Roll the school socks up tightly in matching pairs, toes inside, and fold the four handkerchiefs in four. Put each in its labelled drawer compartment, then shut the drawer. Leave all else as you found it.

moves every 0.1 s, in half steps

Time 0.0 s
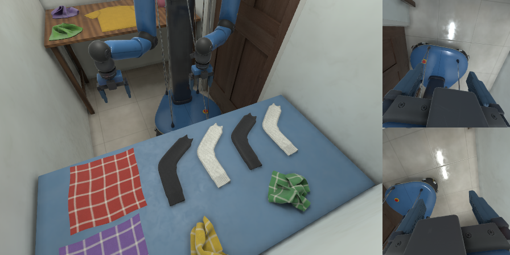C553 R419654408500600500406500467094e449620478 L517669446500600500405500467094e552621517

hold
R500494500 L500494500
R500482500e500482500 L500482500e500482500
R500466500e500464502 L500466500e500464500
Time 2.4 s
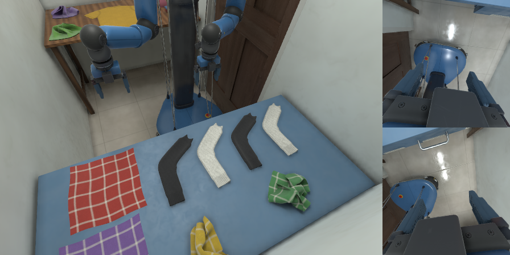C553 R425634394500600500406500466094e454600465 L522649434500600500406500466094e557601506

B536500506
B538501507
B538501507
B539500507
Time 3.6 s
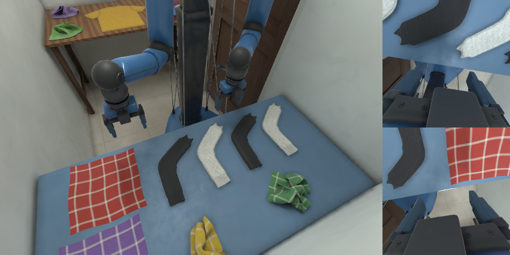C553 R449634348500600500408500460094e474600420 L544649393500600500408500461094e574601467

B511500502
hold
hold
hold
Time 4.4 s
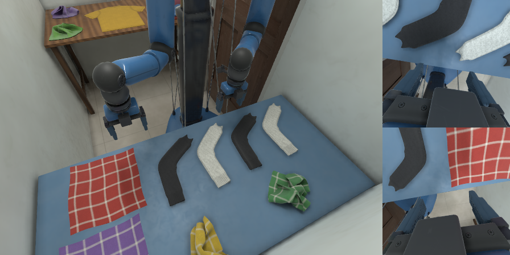C553 R450634346500600500408500460094e475600417 L545648391500600500408500460094e575601464

hold
hold
hold
E512499
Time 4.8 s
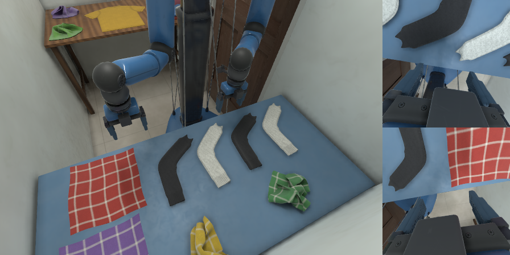C553 R450634346500600500408500460094e475600417 L545648391500600500408500460094e575601464

E538498
E571497
E595495
E602495
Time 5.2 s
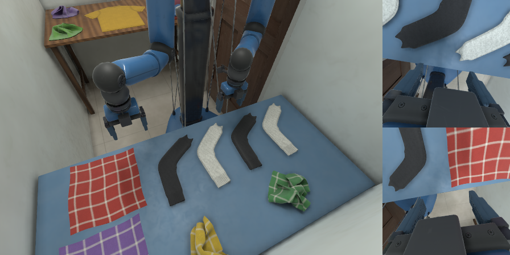C553 R450634345500600500408500460094e475600417 L545649391500600500408500460094e575601464

E588495
E557497
hold
hold
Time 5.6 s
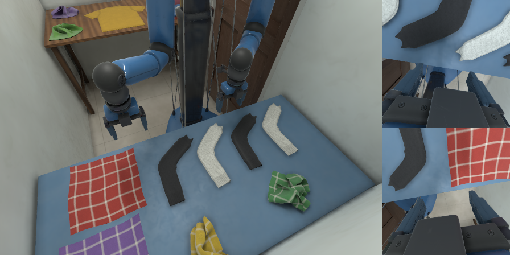C553 R450634345500600500408500460094e475600417 L545648391500600500408500460094e575601464

hold
hold
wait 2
R513500495500494500500 L498502499500498500500
R528500491500488500495 L497504497500496500495
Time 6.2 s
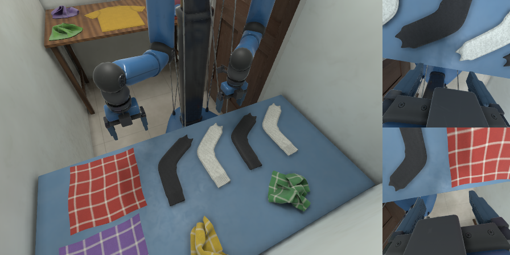C553 R451634345500600500409500458094e475600417 L545649391500600500408500460094e575601464

R543500486500482500500 L496506494500492500500
R554502482500478500491 L494508493500490500491
R563504478500474500500 L493510490500488500500
R570504476500470500493 L491510490500486500496
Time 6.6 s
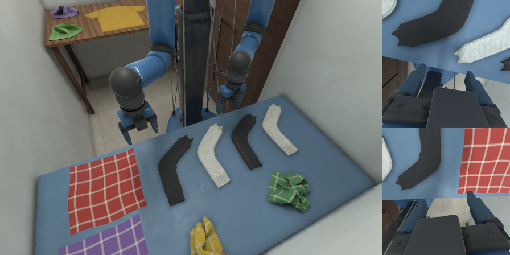C553 R463635341500600500417500444085e476600416 L543651389500600500412500453085e574600462

R569506478498470499500 L491510490500486500500
R566508479499470497496 L491510490500488500495
R564510478501470498500 L491510490500488500500
R564512478500468500496 L491510491500486500496
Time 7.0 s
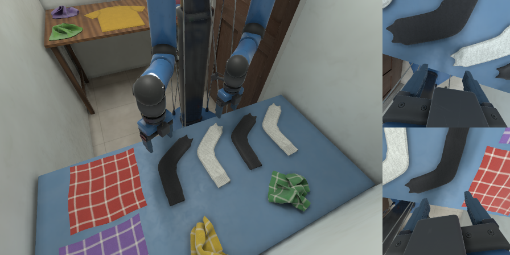C553 R476636337500600500430500428076e478600413 L542653387500600500416500445076e573600460

R562512479500468500500 L491510490500486500500
R559514480501470498496 L491510490499488502496
R558516482499470497500 L491510490500488500500
R558516482498470499495 L493510490500486500496
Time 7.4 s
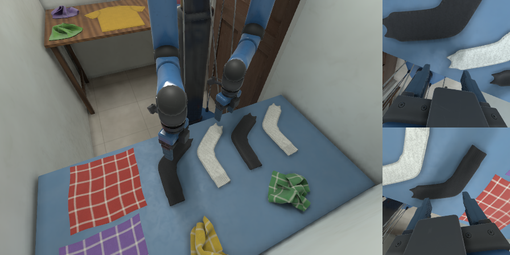C553 R492640331500600500452500412068e480599408 L540655384500600500423500436068e571600457

R556518483500470500500 L491510490500486500500
R554518482500470500496 L491510490500486500496
R553518484498470499500 L491510490500488500500
R552518486499470497496 L491512490500488500496
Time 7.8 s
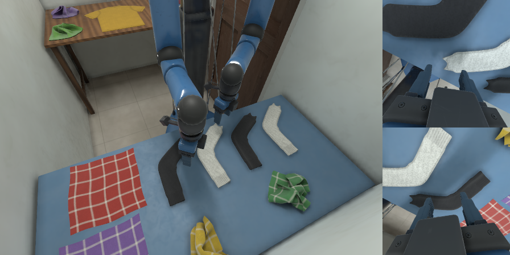C553 R504644327499600500474500403059e484598404 L538658382500600501430501428060e570599455

R551520488501470498500 L491510490497486501500
R550522485500470500496 L491510490497486501495
R548522486500470500500 L493510490500488500500
R545522487498468499496 L491510490500488500496
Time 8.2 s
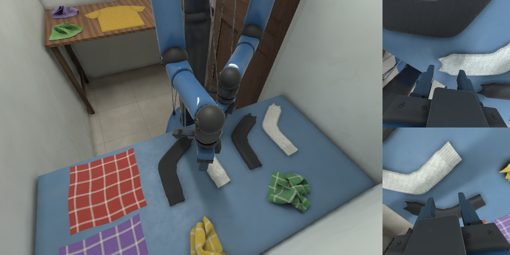C553 R514649325499600500495500400051e488596399 L536660380500600500437500422051e569599452

R544524489498468499500 L491510491500486500500
R542528488500470500496 L491510491500486500496
R540534489501470498500 L491510490500486500500
R539536491501470498497 L493510490500488500497
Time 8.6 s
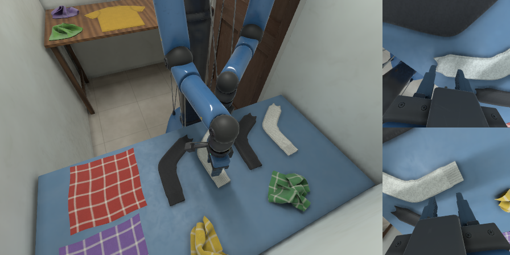C553 R523655322499600500519500402043e492594394 L534663378500600500446500416043e568598450

R534536493498472499500 L493510490500488500500
R529534493498476499500 L493508490500490500500
R521528496500482500500 L494506493500492500500
R514518498500488500500 L495504496500494500500
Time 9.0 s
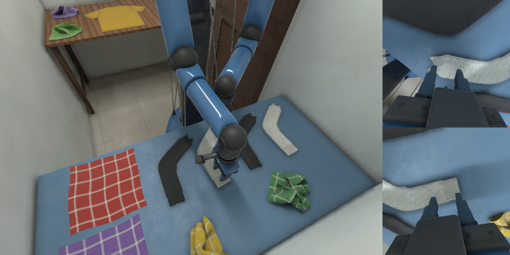C553 R531664320500600500540501408040e496591390 L532665376500600500454500411040e566597447

R507508499498492499500 L498502499
R503502499498498499497 L500500500499500502497
R499500502500500500497 L500498500499500502497
R500498500500500500497
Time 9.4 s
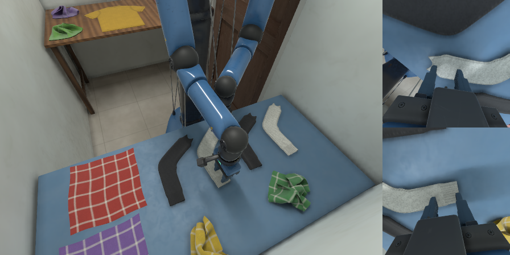C553 R532665320500600500543500410037e496591390 L532665375500600500455500411040e566597447

hold
R500500500
L500500500500500500497
hold
hold
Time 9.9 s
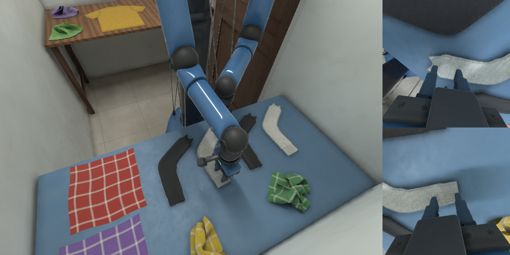C553 R532665320500600500543500410037e496591390 L532665375500600500455500411037e566597447

hold
hold
R499508502 L499508502
R501516503 L499516502
R503518503 L500518500
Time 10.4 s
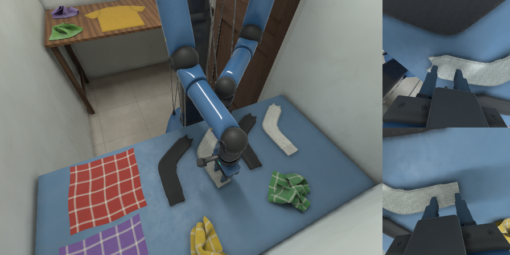C553 R532667320500600500543500409037e497591390 L532667376500600500455500411037e566597447

R503516503 L500518500
R501518503 L500518500
R501516503 L500516500
R499510502 L500508500
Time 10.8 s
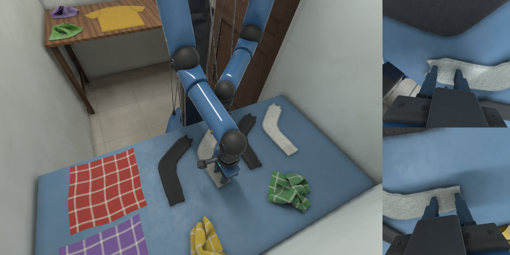C553 R532671321500600500543500410037e497590389 L532671375500600500455500411037e566597446

hold
hold
hold
R499500502 L499502502
R499502502 L500504500
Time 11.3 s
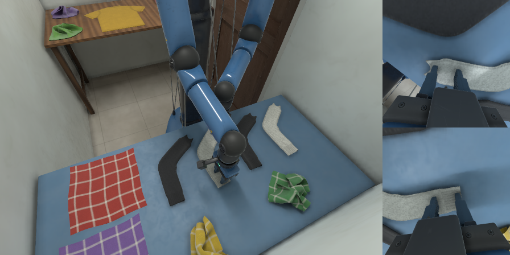C553 R532671321500600500543500410037e497590389 L532672376500600500455500411037e566597446

L500504500
R500502500 L500504500
R500502500 L500504500
R502502501 L500506500
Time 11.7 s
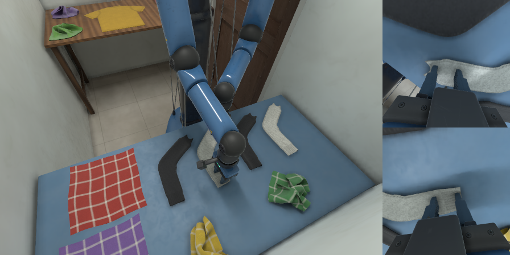C553 R532672321500600500543500410037e497590389 L532672376500600500455500411037e566597446

R500502500
R500502500
R500504500
hold
R500504500
L500504500
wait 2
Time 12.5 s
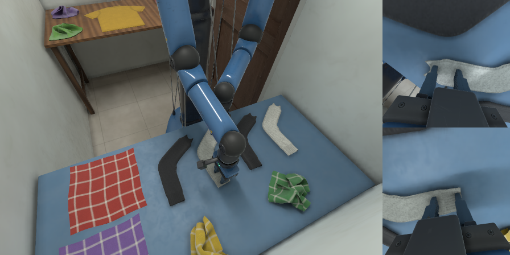C553 R532672321500600500543500410037e497590389 L532672375500600500455500411037e566597446

R500504500500500500494 L500504500501500498494
hold
L500506500500500500500
hold
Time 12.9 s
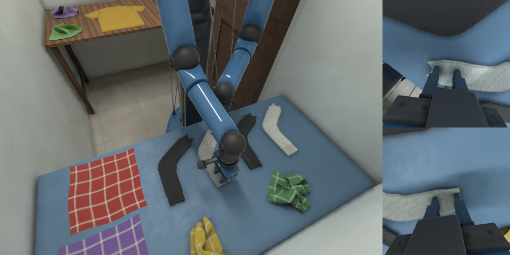C553 R532672321500600499543500410033e497590389 L532672375500600500455500411031e566597446

hold
hold
R498506499502500501495 L501506503500500500496
hold
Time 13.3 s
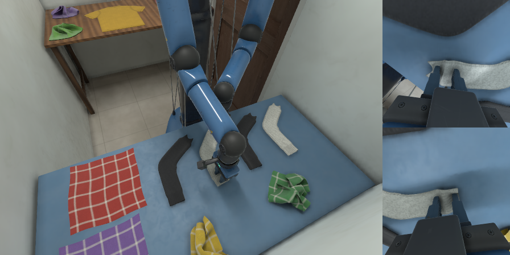C553 R533672321500600500543500410026e497590389 L532672375500600499455499411027e566597446

R500504500
hold
R498504499500500500495 L502508501503500499494
hold
L503506503
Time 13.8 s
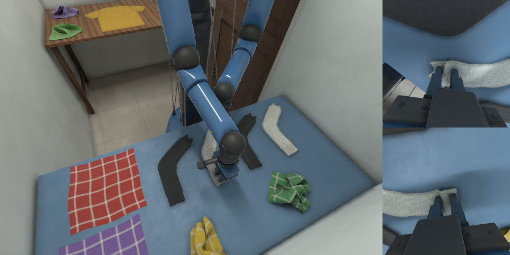C553 R532672321500600500543500410022e497590389 L532672375500600500455500411021e565597446

R500506500
R500504500500500500495 L501506503500500500495
hold
L501508503
hold
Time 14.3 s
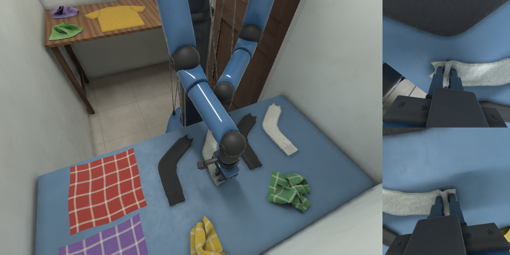C553 R533672321500600500543500410017e497590389 L532672375500600499455499411017e566597446

R500506500500500500495 L503506503502500501495
hold
hold
hold
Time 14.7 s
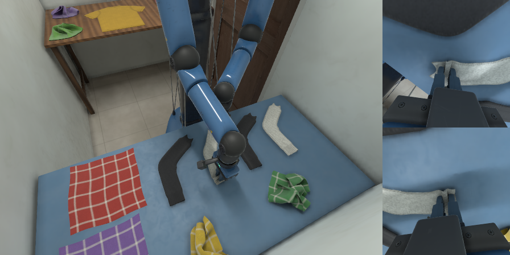C553 R533672321500600499543499409012e497590389 L532672375499600499455499411012e566597446

R497504501502500501494 L502508501501500498494
R497506501502500501494 L502508501501500498494
R501506498500500500504 L501506503503500499504
hold
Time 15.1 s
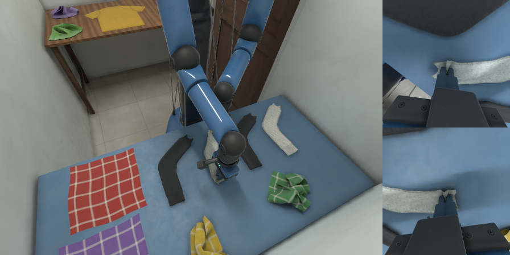C553 R532672321500600500543500410004e497590389 L532672375500600500455500411004e566597446

R501504498500500500495 L501508503500500500495
hold
hold
hold
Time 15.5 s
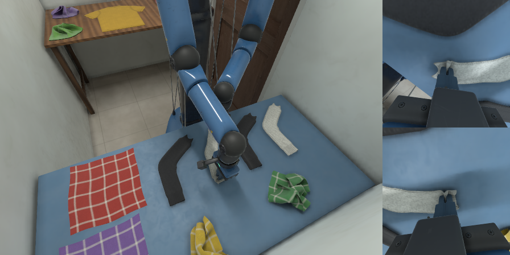C553 R533672321500600500543500410003e497590389 L532672375500600499455499411003e566597446

R498506499
L503506503
hold
hold
L503508503503500499500
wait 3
R498502499 L501506503
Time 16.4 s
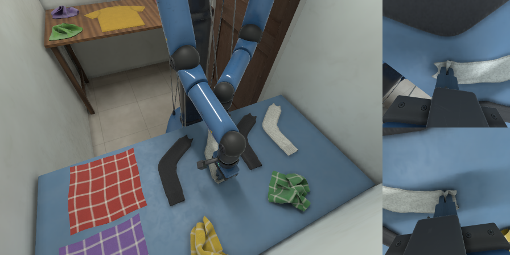C553 R532672321500600500543500410003e497590389 L532672375500600499455499411003e566597446

R497496501 L500498500
R497484501 L499488497
R498470504 L497472497
R498458505 L497460497
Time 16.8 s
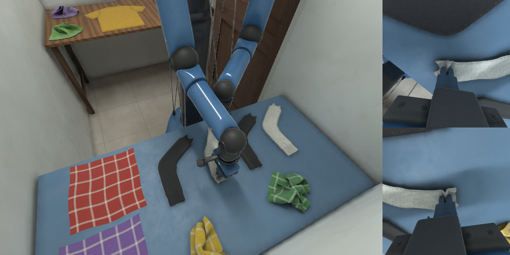C553 R532669321500600500543500410003e496591391 L532669374500600500455500411003e566597446

R500452509 L501454498
R502450510 L505448498
R507450510 L510448498
R513450510 L512450499
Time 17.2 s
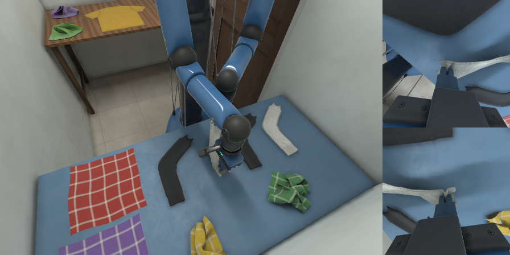C553 R533658323500600499543500410003e495593394 L533658374500600500455500411003e566597447

R516454509 L514454502
R518460508 L516460503
R516468507 L515468505
R511478505 L511478505
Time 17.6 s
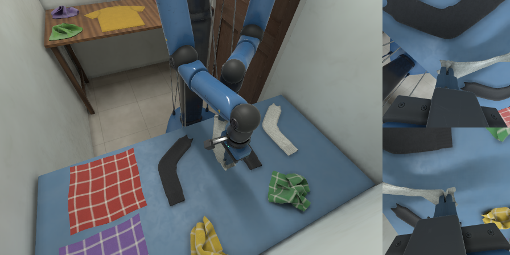C553 R537648325500600500543500410003e496593395 L536648375500600500455500411003e567598448

R505490502 L505490502
R502496501
hold
hold
hold
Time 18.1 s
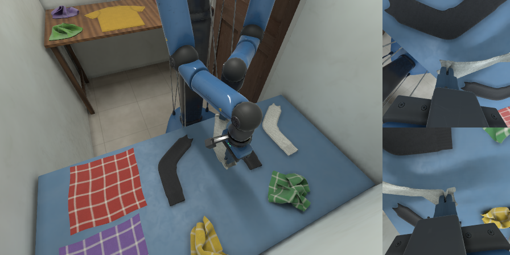C553 R537647326500600500543500410003e497593394 L537648375500600500455500411003e568598448

hold
B501500501
B505499511
B512498528
B519498544
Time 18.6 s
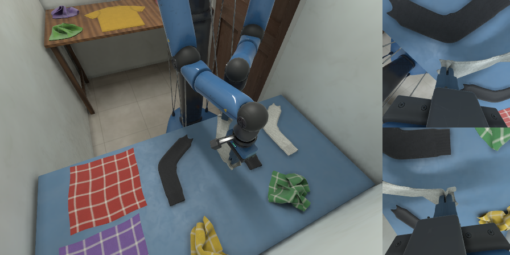C553 R543647325500600500546500411003e500593391 L541647374501600500459500409003e569598447

R504504496 L504502496 B523498552
B523498552
B519498543
B512498528
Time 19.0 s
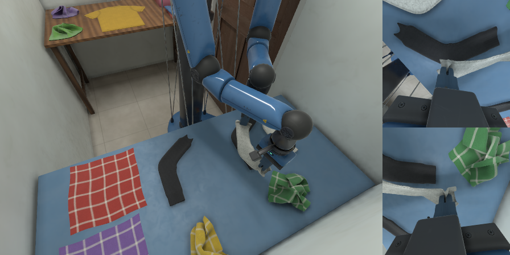C553 R568648319499600500559501419003e515593380 L559648368500600500473500404003e575598446

hold
hold
hold
hold
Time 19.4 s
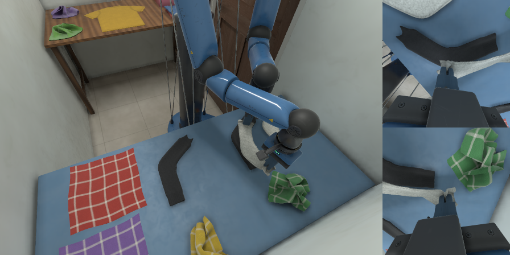C553 R570647320500600500560500420003e517593379 L559647368500600500474500403003e575598446

hold
hold
hold
hold
